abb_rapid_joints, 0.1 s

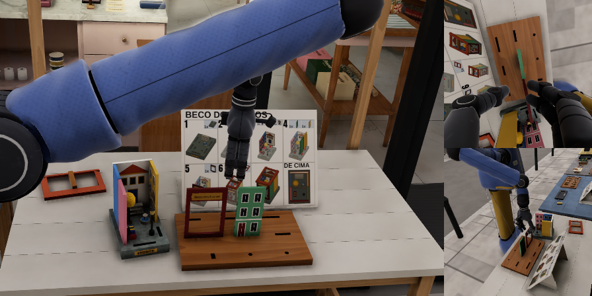R joints -8 113 -14 108 -61 15 -51, 526 -733 232, 0 1 -100, -95 30 0, 32, tips 0 -28 176, 15 27 178, -15 26 178. Torso joints 771. Base. Camera -678 -367 993, 84 -23 -49, -21 -97 8
MoveAbsJ [-8.2,113.3,-14.5,108.3,-60.7,15.1,-51.4], vmax, fine, tool0;
g_MoveTo 31.9;
Set_thumb [0.0,-27.9,176.3];
Set_index [15.2,26.6,178.5];
Set_middle [-15.2,26.5,178.1];
Set_torso [771.2];
Set_base [0.0,0.0,0.0];

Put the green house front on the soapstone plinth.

MoveAbsJ [-6.2,114.5,-19.9,106.4,-58.1,15.9,-64.8], vmax, fine, tool0;
g_MoveTo 31.7;
Set_thumb [0.0,-28.0,177.1];
Set_index [15.2,26.7,178.4];
Set_middle [-15.2,26.6,178.0];
Set_base [-0.1,-0.1,0.0];
